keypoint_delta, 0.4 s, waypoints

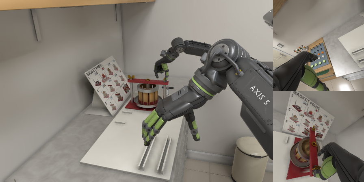R 130 418 1193, 0 100 -1, -68 1 73, 30, tips 10 14 124, 15 76 125, 6 44 74, -10 40 66, -21 39 60. L 76 308 442, 0 100 1, 100 0 -9, 96, tips 15 12 123, 21 -106 124, 4 -106 125, -13 -107 122, -28 -104 102. Base. Camera 626, -1 39 92, 100 4 0

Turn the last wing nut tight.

R484499527488501504505501486t507503500i500500500m500500500r500500500l501500499 L499500501500501496500501499 B500500500
